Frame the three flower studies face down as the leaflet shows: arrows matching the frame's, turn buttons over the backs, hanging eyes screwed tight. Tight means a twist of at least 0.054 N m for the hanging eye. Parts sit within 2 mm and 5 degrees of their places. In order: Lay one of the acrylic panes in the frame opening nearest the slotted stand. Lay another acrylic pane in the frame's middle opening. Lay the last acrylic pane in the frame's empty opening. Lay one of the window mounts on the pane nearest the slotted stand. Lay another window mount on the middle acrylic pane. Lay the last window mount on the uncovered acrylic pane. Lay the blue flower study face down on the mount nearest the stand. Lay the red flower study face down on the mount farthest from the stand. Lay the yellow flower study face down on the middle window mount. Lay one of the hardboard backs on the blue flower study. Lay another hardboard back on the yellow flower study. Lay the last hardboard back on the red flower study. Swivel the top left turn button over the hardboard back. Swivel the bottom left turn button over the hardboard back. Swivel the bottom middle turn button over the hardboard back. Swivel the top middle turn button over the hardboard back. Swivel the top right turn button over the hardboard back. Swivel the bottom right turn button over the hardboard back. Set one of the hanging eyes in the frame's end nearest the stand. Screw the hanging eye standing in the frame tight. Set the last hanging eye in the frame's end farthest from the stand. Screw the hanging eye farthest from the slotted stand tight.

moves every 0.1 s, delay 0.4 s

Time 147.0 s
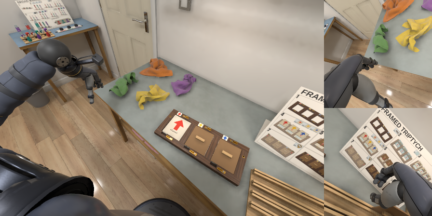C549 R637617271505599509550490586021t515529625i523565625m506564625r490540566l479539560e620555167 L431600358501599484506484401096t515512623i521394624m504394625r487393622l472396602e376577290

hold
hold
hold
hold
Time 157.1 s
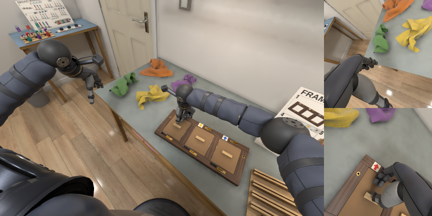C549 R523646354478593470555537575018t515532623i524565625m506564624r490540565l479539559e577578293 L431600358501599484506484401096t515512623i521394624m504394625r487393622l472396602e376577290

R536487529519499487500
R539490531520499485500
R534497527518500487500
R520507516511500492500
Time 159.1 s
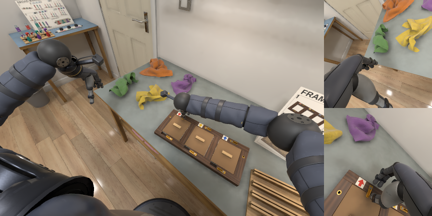C549 R533644363500600500558500581021t514529625i524565626m506564626r490540566l479539560e580574293 L431600358501599484506484401096t515512623i521394624m504394625r487393622l472396602e376577289

R460500456494500504500e483533494
R467500463495500503500e482526495
R474501472497500502500e485514498
R485508484498500502500
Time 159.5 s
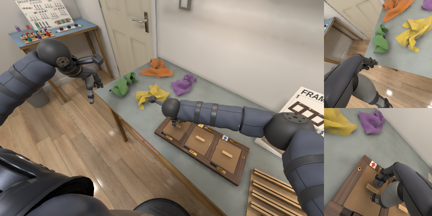C549 R517641345495600493558508581020t515529625i524565626m506564626r490540566l479539560e577575294 L431600358501599484506484401096t515512623i521394624m504394625r487393622l472396602e376577290

R496515495
R505511507
R509504515
R513501515
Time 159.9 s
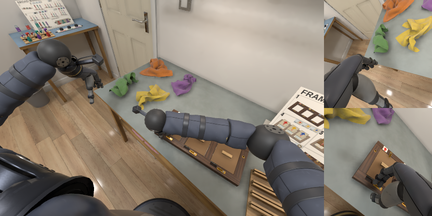C549 R502641329491599487557516580020t515529625i524565626m506564626r490540566l479539560e570586292 L431600358501599484506484401096t515512623i521394624m504394625r487393622l472396602e376577290

R514501511
R515500506e511494500
R513500502m500502501e511490501
R509500499
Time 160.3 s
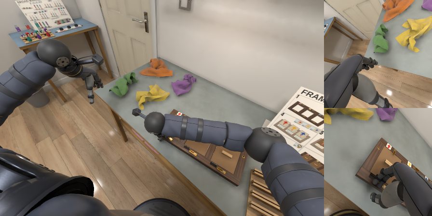C549 R502645331490598486557518580019t515529625i524565626m506563625r490540566l479539560e569587291 L431600358501599484506484401096t515512623i521394624m504394625r487393622l472396602e376577290

R504498499m500502500
R500490500
R499483500
R499487500
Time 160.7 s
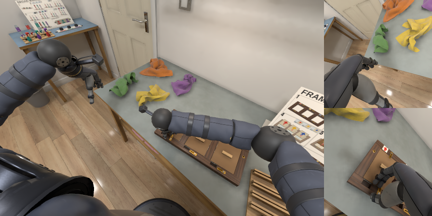C549 R508646334490598486557518580020t515529625i524565626m506564625r490540566l479539560e574585291 L431600358501599484506484401096t515512623i521394624m504394625r487393622l472396602e376577289

Rm500499500
hold
hold
R513500481
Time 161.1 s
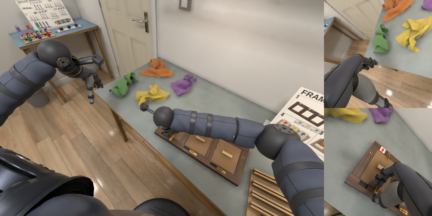C549 R509642334490598486557518580021t515529625i524565626m506566625r490540566l479539560e575583292 L431600358501599484506484401096t515512623i521394624m504394625r487393622l472396602e376577289

R527501463e533501489
R534501455500501499500
R534501456
R528501462
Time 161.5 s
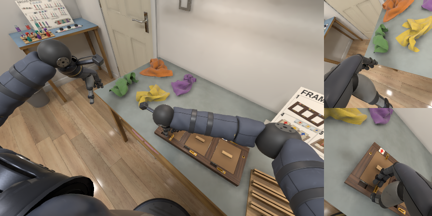C549 R509641334490598486557518580020t515529625i524565626m506565625r490540566l479539560e575583292 L431600358501599484506484401096t515512623i521394624m504394625r487393622l472396602e376577289

R521502471
R512509483
R505515495
R505511507
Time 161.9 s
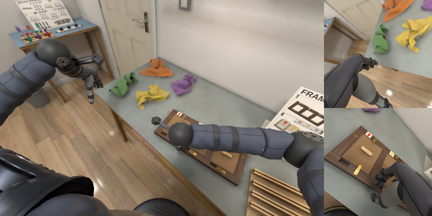C549 R521641317490599486558517580020t515529625i524565626m506565625r490540566l479539560e590584286 L431600358501599484506484401096t515512623i521394624m504394625r487393622l472396602e376577290

R509504515e505494499
R513500515
R514501511
R514501505
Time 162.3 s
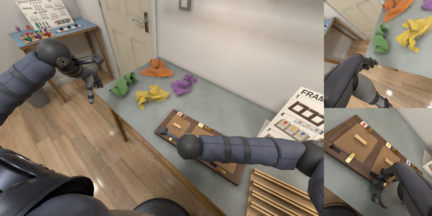C549 R527645309490599486558517580020t515529625i524565626m506565625r490540566l479539560e596586281 L431600358501599484506484401096t515512623i521394624m504394625r487393622l472396602e376577290

R513500501m500502501
R509499499m500502501
R504498499
R500491500
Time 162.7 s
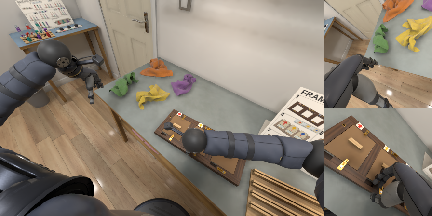C549 R532646314490599486558517580019t515529625i524565626m506563625r490540566l479539560e599585280 L431600358501599485506484401096t515512623i521394624m504394625r487393622l472396602e376577289

R502484504m500502500
R516487519502500499500m500501500e508486500
R532497535504500497500m500499500e514485495
R540502543505500496500e515488492
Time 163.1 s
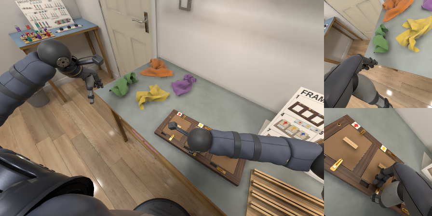C549 R535645314490599486558517580020t515529625i524565626m506564626r490540566l479539560e603584278 L431600358501599484506484401096t515512623i521394624m504394625r487393622l472396602e377577289

R541502544506500496500e512491493
R542501544506500496500e510492494
R541501543506500497500e508493495
R535501537505500497500
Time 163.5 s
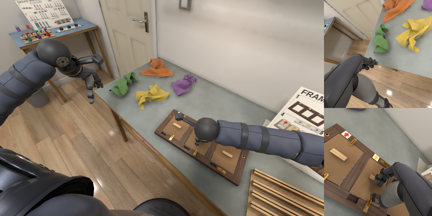C549 R544641325493599489558513580020t515529625i524565626m506565626r490540566l479539560e606579277 L431600358501599485506484401096t515512623i521394624m504394625r487393622l472396602e376577290

R526503528504500497500
R514509516
R504515504
R496511493
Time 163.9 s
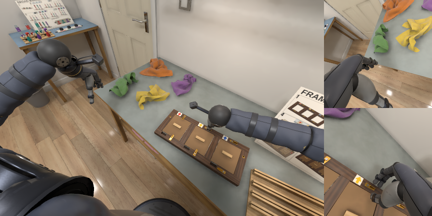C549 R562642343498600497559503581020t515529625i524565626m506564626r490540566l479539560e610575275 L431600358501599485506485401096t515512623i521394624m504394625r487393622l472396602e376577289

R492503487
R488501486
R486501488
R485500494t500498500e495499505
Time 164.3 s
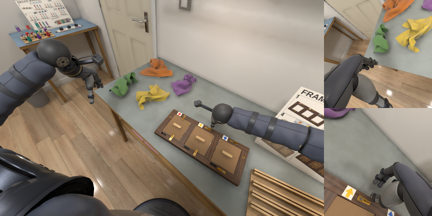C549 R567646349500600499559500581020t515529625i524565626m506564626r490540566l479539560e610576274 L431600358501599484506484401096t515512623i521394624m504394625r487393622l472396602e376577289

R487500499
R491500501t501498500
R496498501t501498500
R500490500
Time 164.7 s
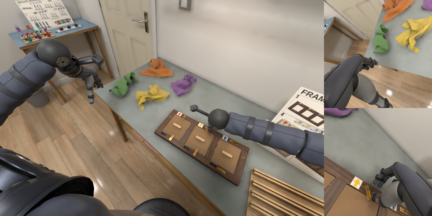C549 R563646344500600500559500581019t515531624i524565626m506564626r490540566l479539560e609578274 L431600358501599484506484401096t515512623i521394624m504394625r487393622l472396602e376577290

R501483499t502499500
R502487499
Rt500501500
hold
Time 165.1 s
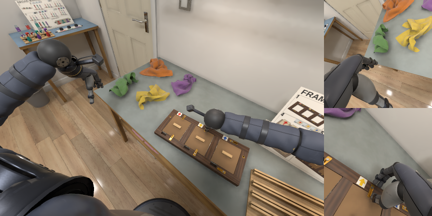C549 R559646344501600500559500581021t514529624i524565626m506564626r490540566l479539560e607578276 L431600358501599484506484401096t515512623i521394624m504394625r487393622l472396602e376577289

hold
hold
R514496508
R530491517
R545487524e514485491
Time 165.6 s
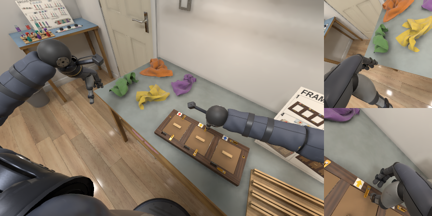C549 R560642344500600500559500581021t515529624i524565626m506564626r490540566l479539560e608576276 L431600358501599484506484401096t515512623i521394624m504394625r487393622l472396602e376577289

R553486528e514483491
R556483531
R556483531
R556483531
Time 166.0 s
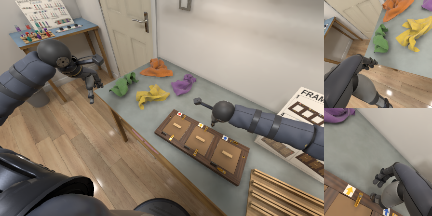C549 R568639348501600499559500581020t515529624i524565626m506564626r490540566l479539560e611574274 L431600358501599484506484401096t515512623i521394624m504394625r487393622l472396602e377577289

R554484530
R542487524
R527492516
R513496508e498497502
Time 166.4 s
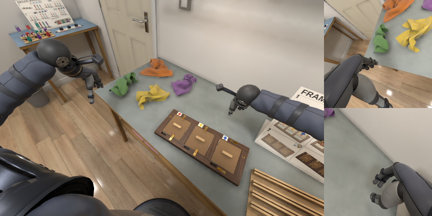C549 R592632361500600499559501581020t515529624i524565626m506564626r490540566l479539560e615568271 L431600358501599485506484401096t515512623i521394624m504394625r487393622l472396602e376577290

Re500495500
hold
hold
B499500500
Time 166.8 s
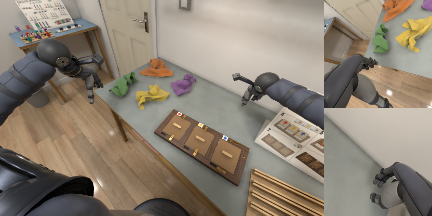C549 R608627370500600499559501581020t515529624i524565626m506564626r490540566l479539560e614567273 L431600358501599484506484401096t515512623i521394624m504394625r487393622l472396602e376577289

B492500500
B479500500
B464500497
B452501493
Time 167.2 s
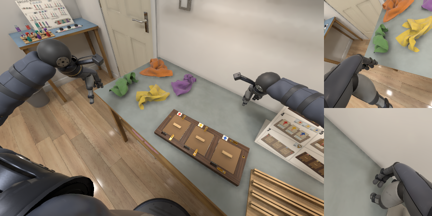C549 R609627371500600500559500581020t515529624i524565626m506564626r490540566l479539560e614565273 L431600358501599485506484401096t515512623i521394624m504394625r487393622l472396602e376577290

B444501493
B442501495
B444501497
B450501497
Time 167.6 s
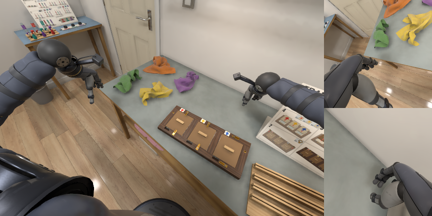C549 R608628370500600499559500581020t515529624i524565626m506564626r490540566l479539560e615565274 L431600357501599484506484401096t515512623i521394624m504394625r487393622l472396602e377577291

B460501498
B473501498
hold
hold
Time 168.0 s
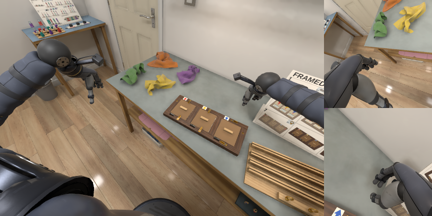C549 R609627371500600500559500581020t515529624i524565626m506564626r490540566l479539560e615566276 L431600358501599485506485401096t515512623i521394624m504394625r487393622l472396602e377577292

hold
R500501501
hold
hold
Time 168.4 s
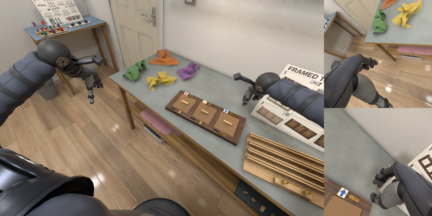C549 R609627371501600500559499581020t515529624i524565626m506564626r490540566l479539560e615566274 L431599358501599485506485401096t515512623i521394624m504394625r487393622l472396602e377577291

hold
hold
hold
hold
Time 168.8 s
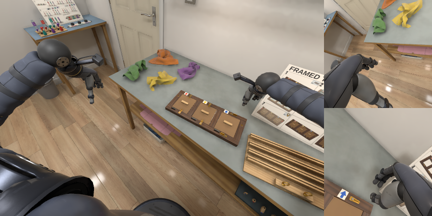C549 R609627371501600500559500581020t515529624i524565626m506564626r490540566l479539560e614566273 L431600358501599485506485401096t515512623i521394624m504394625r487393622l472396602e377577290

R501517501 B500500500
R502534503
R501537503
R501529503
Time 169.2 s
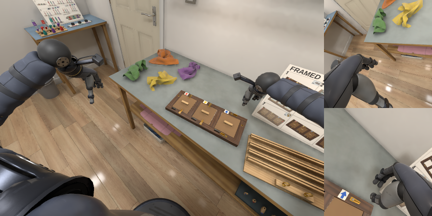C549 R609628370500600500559500581020t515529624i524565626m506564626r490540566l479539560e614566273 L431600358501599484506484401096t515512623i521394624m504394625r487393622l472396602e376577289

R501523501501500500500
R499519499
R496511493
R492504487e509497492
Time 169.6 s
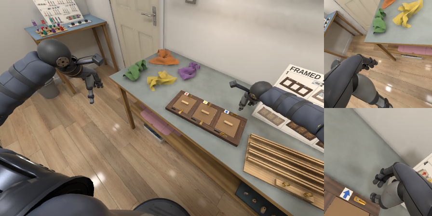C549 R609640371500600499559500581020t515529624i524565626m506564626r490540566l479539560e611571274 L431600358501599484506484401096t515512623i521394624m504394625r487393622l472396602e376577289

R489499486
R486499489
R486500494
R487500499
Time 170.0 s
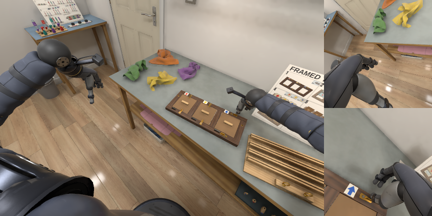C549 R608647370500600500559500581019t515530624i524565626m506564626r490540566l479539560e610576274 L431600358501599484506484401096t515512623i521394624m504394625r487393622l472396602e376577289

R490500501
R495499501t500498501
R500491500
R499483496500500501500t502498501
